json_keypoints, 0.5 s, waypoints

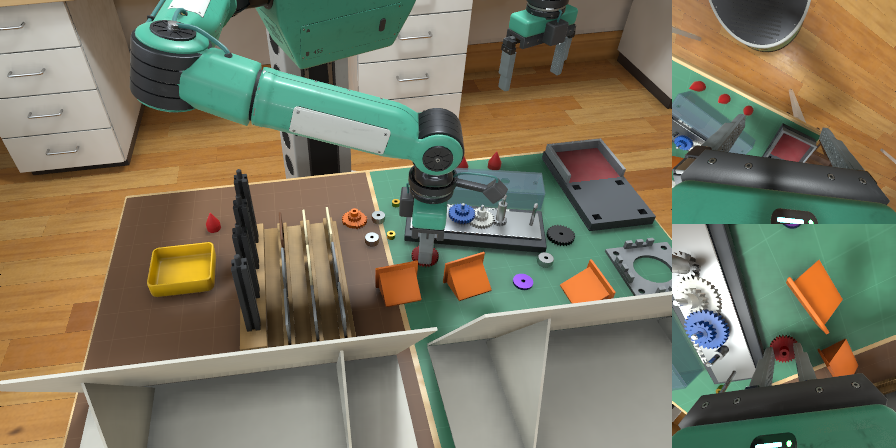R 636 -117 21, 0 -1 -100, 82 -58 0, 28. L 451 218 153, 0 0 -100, 0 100 0, 110. Camera 1158 -494 673, -67 29 -68, 43 90 -5
{"right": {"points": [636.1, -116.5, 141.2, 616.1, -103.1, 21.2, 655.6, -131.1, 21.3]}, "left": {"points": [451.4, 217.9, 273.0, 450.9, 282.9, 153.0, 451.1, 152.9, 153.1]}}

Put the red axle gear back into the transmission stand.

{"right": {"points": [636.1, -117.4, 141.2, 627.8, -111.8, 21.2, 644.1, -123.4, 21.3]}, "left": {"points": [451.2, 217.7, 273.1, 450.9, 282.7, 153.1, 451.0, 152.7, 153.1]}}
